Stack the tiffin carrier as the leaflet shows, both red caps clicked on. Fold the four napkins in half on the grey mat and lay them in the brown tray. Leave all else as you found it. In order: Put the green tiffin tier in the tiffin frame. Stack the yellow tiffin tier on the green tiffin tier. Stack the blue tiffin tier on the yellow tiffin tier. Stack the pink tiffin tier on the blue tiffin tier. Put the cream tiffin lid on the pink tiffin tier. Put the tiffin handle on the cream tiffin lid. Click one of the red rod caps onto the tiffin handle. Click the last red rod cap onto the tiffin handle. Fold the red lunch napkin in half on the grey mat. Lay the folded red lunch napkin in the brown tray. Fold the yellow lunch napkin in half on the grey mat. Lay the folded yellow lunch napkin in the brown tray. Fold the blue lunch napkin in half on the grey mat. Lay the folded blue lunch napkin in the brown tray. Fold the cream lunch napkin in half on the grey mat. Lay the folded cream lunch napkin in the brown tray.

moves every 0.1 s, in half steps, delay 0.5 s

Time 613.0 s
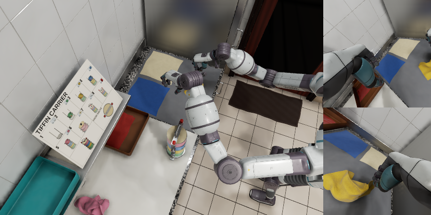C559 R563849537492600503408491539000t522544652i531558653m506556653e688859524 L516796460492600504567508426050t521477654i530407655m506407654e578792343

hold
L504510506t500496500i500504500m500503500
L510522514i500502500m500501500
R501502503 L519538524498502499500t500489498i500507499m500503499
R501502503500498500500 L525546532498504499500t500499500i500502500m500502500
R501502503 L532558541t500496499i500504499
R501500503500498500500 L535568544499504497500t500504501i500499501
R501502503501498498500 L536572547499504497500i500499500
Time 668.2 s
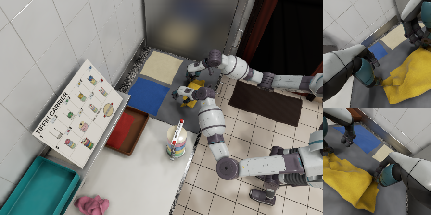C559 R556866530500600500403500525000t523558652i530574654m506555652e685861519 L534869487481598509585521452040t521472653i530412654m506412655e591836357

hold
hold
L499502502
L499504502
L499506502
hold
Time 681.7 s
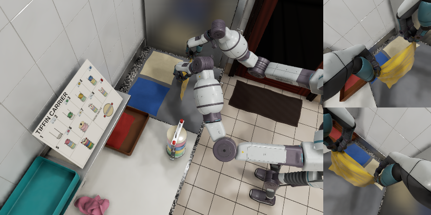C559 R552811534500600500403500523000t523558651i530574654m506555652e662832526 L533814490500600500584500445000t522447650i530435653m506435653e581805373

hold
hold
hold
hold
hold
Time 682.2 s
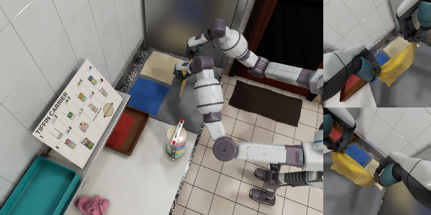C559 R552810535500600500403500523000t523558651i530574654m506555652e662831526 L533813490500600500584500445000t522447650i530435653m506435653e581805373

hold
hold
hold
hold
hold
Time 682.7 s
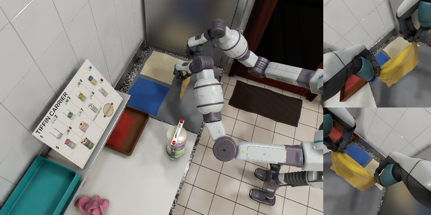C559 R552810535500600500403500523000t523558651i530574654m506555652e662831526 L533813490500600500584500445000t522447650i530435653m506435653e581805373

hold
hold
hold
hold
hold
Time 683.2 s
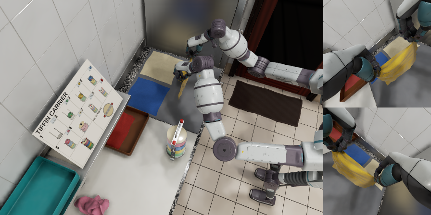C559 R552810535500600500403500523000t523558651i530574654m506555652e662831526 L533813490500600500584500445000t522447650i530435653m506435653e581805373

hold
hold
hold
hold
hold
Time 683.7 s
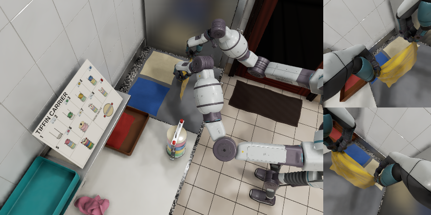C559 R552810535500600500403500523000t523558651i530574654m506555652e662831526 L533813490500600500584500445000t522447650i530435653m506435653e581805373

hold
hold
hold
hold
hold
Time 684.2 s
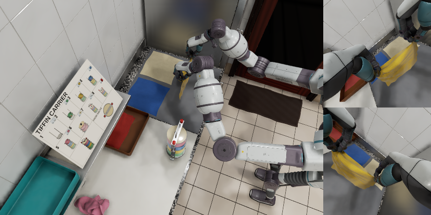C559 R552810535500600500403500523000t523558651i530574654m506555652e662831526 L533813490500600500584500445000t522447650i530435653m506435653e581805373

hold
hold
hold
R497502503 L496502501
R492504506 L490504503
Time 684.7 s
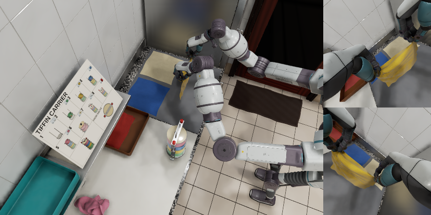C559 R552810535500600500403500523000t523558651i530574654m506555652e662831526 L533813490500600500584500445000t522447650i530435653m506435653e581805373

R485508507 L485506507
R480510510 L481510510
R476514513 L476512513
R474514514 L474514514
R474514514 L471512515
R472512513 L472512513
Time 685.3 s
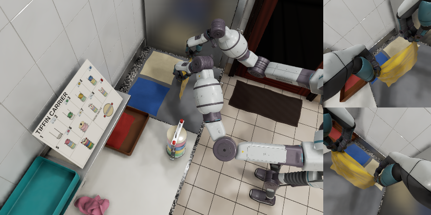C559 R552811535500600500403500523000t523558651i530574654m506555652e662831526 L532814490500600500584500445000t522447650i530435653m506435653e581805374

R471514515 L472512513501500503500
R471514515 L471512515
R473516516 L471514515
R474514514 L472512513
R476512513 L474512512
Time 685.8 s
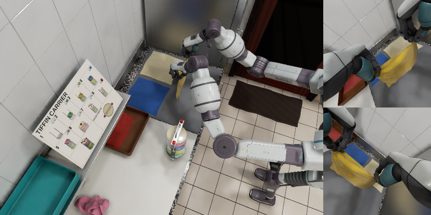C559 R546814538501600500403501523000t523558651i530574654m506555652e659829525 L526817493501600500584499445000t522447650i530435653m506435653e582804377

R479510512 L479510512
R484508509 L484508509
R489506507 L488506504
R495502502
L497500501
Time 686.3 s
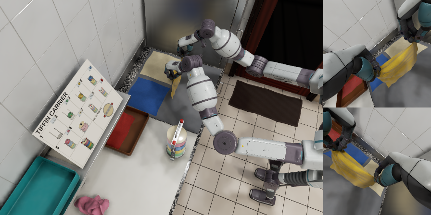C559 R539818542501600500403501523000t523558651i530574654m506555652e656826524 L519820497500600500584500445000t522447650i530435653m506435653e582803382

R500500500
hold
hold
hold
hold
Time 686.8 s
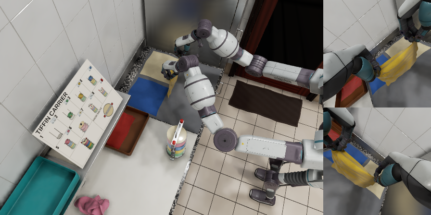C559 R535819544501600500403501523000t523558651i530574654m506555652e655825523 L515822498500600500584500445000t522447650i530435653m506435653e583803385

hold
hold
hold
hold
hold
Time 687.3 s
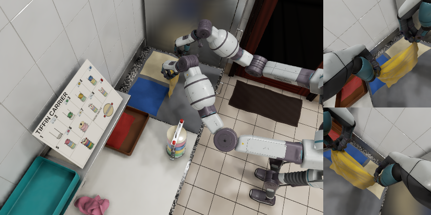C559 R535819544500600500403500523000t523558651i530574654m506555652e655825523 L515822499500600500584500445000t522447650i530435653m506435653e583803385

hold
hold
hold
hold
R500506500 L502506501
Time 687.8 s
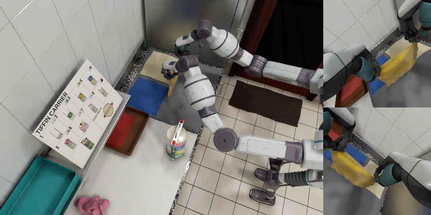C559 R535819544500600500403500523000t523558651i530574654m506555652e655825523 L515822499500600500584500445000t522447650i530435653m506435653e583803385

R501514498 L503514499e498502493
R501524498 L503524499
R503530499 L503530499
R510536495501502503500 L510536497
R520536492 L517536493501502498500
R530530487500500500500 L528530487
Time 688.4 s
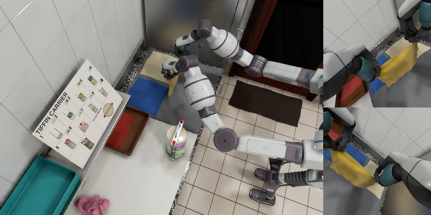C559 R535820544500600500403500523000t523558651i530574654m506555652e655825523 L515822499500600500584500445000t522447650i530435653m506435653e583803385

R535518485 L536520483
R538514482 L540516483
R540516483 L541516481
R540516483 L540518483
R538520482 L538518484498500499500e499516472
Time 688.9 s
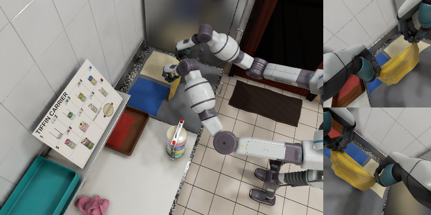C559 R537827543499600501403499524000t523558651i530574654m506555652e659832523 L517830498500600500583500445000t522447650i530435653m506435653e583807382

R538520484 L536518483
R538520484 L538520482
R538520484 L538522482
R536520483 L538520484
R536522483 L538522484
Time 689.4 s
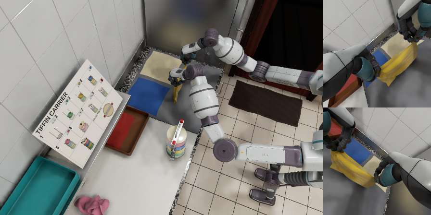C559 R546832539499600501403499523000t523558651i530574654m506555652e666840524 L527834494500600501583500445000t522447650i530435653m506435653e584815374

R535522485 L538524484
R537524486 L536522483
R536524483 L535524485
R536526483 L535526485
R533528484 L533528484e506516477
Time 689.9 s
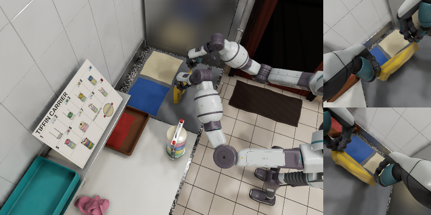C559 R556837535499600501403499523000t523558651i530574654m506555652e674848524 L537839489500600500583500445000t522447650i530435653m506435653e584820368

R533530486 L531528484
R531528485 L531528485
R533532486 L533532486
R532530488 L532532488
R527528489 L527526489
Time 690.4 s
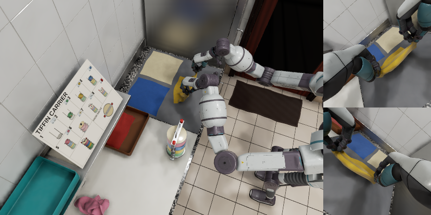C559 R565843531499600501403499523000t523558651i530574654m506555652e683855524 L546845486500600500583500445000t522447650i530435653m506435653e586826362

R525524490 L526524488
R518516492 L519518490
R513514494 L513514494
R506506496 L507506498
hold
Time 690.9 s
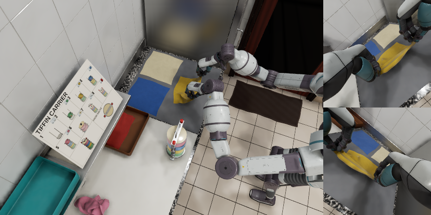C559 R573850527500600501403499523000t523558651i530574654m506555652e692862523 L554853482500600500583500445000t522447650i530435653m506435653e588831357

hold
hold
hold
R495500502 L497502501
R490502505499500502500 L492504504
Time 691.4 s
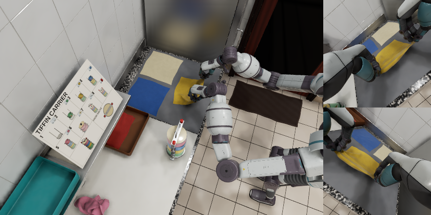C559 R578854525500600500403500523000t523558651i530574654m506555652e697865522 L559857480500600500583500444000t522447650i530435653m506435653e590834354

R482502508 L487506506501500503500
R476504508501500503500 L482506508
R468504512503500503500 L480508510502498505500
R466504513502500505500 L475510510502498505500e497496503
R465504515 L475512510
R466508513501500504500 L473510510503500503500
